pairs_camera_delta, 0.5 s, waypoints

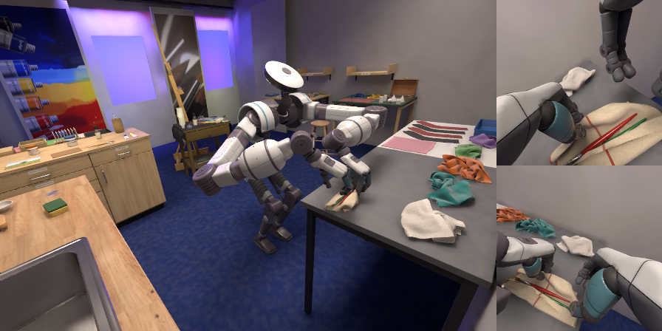R 365 88 943, 28 75 60, 76 21 -61, 40, tips 22 28 153, 30 88 155, 6 88 155. L 494 113 1028, 16 93 32, -66 -14 74, 0, tips 22 -48 154, 32 -63 155, 5 -60 154. Base. Camera 1407, -8 -91 -41

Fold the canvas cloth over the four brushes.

R: position x=+0 y=+0 z=+0 grip=+1 thumb thumb_x=+0 thumb_y=+0 thumb_z=+1 index index_x=+0 index_y=+0 index_z=+0 middle middle_x=+0 middle_y=+0 middle_z=-1 | L: position x=+7 y=+14 z=-2 rotation rx=-0.7 ry=+0.4 rz=-0.7 grip=+1 thumb thumb_x=+2 thumb_y=-21 thumb_z=-8 index index_x=-2 index_y=+15 index_z=-6 middle middle_x=+1 middle_y=+5 middle_z=-3
